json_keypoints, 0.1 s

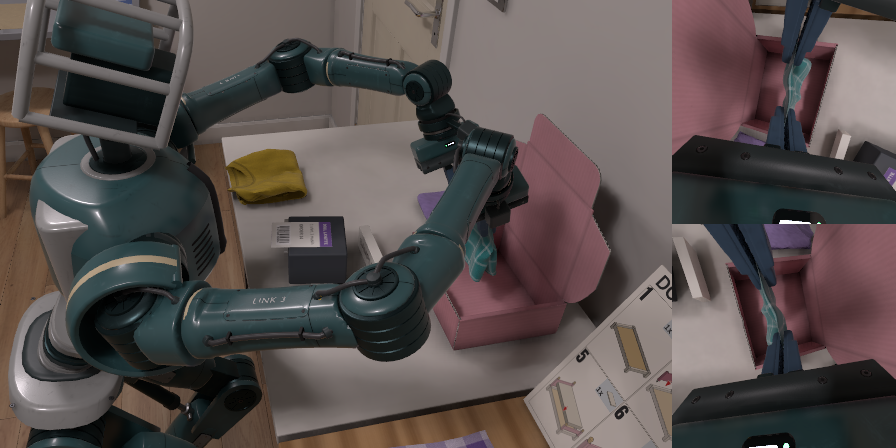R 584 -83 204, 30 32 -90, 95 0 32, 3. L 577 -1 208, 31 -33 -89, -94 -1 -33, 3. Base. Camera 137 -807 830, 20 76 -61, 97 -23 3
{"right": {"points": [548.2, -120.6, 312.2, 573.3, -82.6, 200.6, 595.1, -82.6, 207.8]}, "left": {"points": [539.6, 38.4, 315.0, 566.2, -1.2, 204.3, 587.8, -1.1, 211.8]}, "base": [0.0, 0.0, 0.000]}

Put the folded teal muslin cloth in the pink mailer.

{"right": {"points": [553.0, -121.0, 309.1, 579.4, -83.1, 197.7, 601.3, -83.1, 205.3]}, "left": {"points": [544.3, 38.1, 311.7, 572.9, -1.6, 201.6, 593.4, -1.5, 209.1]}, "base": [-0.1, 0.0, 0.000]}
